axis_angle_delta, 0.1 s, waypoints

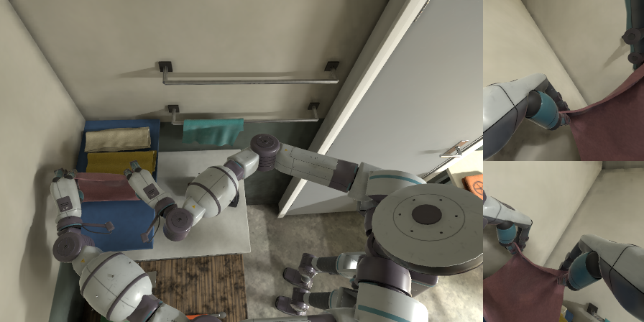R 896 60 1334, 73 -42 -53, 46 -28 84, 0, tips 22 48 154, 30 65 155, 5 61 154. L 1068 142 1332, 59 -60 -54, -38 38 -84, 0, tips 21 -46 154, 31 -64 155, 6 -59 154. Base. Camera 467 364 2227, 10 -48 -87, -93 -35 8

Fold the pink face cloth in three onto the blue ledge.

right position: 0.7 -1.4 -1.6; rotation: 0.32 0.95 -0.03 1.6; thumb: 0.3 3.0 -1.2; index: -0.2 -2.1 -0.9; middle: 0.2 -0.8 -0.4
left position: 0.6 -1.2 -1.5; rotation: 0.67 0.74 0.02 2.0; gripper: 0.0; thumb: 0.3 -3.2 -1.3; index: -0.2 2.2 -1.0; middle: 0.0 0.8 -0.5
base: 0.1 0.0 0.0
